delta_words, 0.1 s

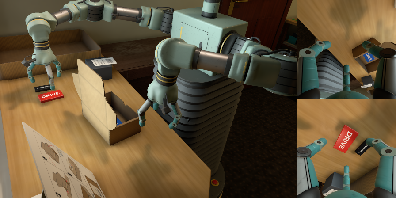R -398 558 947, 0 100 0, -55 0 83, 108, tips 0 -62 147, 54 31 146, -54 31 146. L 58 493 638, -8 99 11, -84 -1 -54, 89, tips 0 53 147, 45 -26 147, -45 -26 146. Base. Camera 1482, 4 55 83, 100 -6 0

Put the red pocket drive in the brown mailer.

R left 6 down 35 away 4 tipaway 0 open 1t500500500i500500500m500500500 L right 0 close 1t500500500i500500500m500500500 B500500500
